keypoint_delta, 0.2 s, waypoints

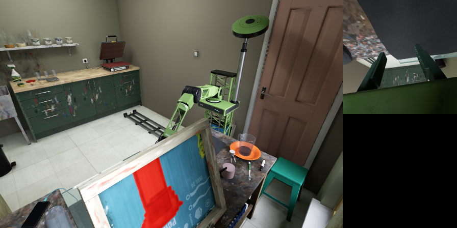R -121 901 992, -33 88 36, -68 5 -74, 66. Base. Camera 1736, 0 46 89, 100 0 0

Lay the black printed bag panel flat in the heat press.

R491530510508507491499500499
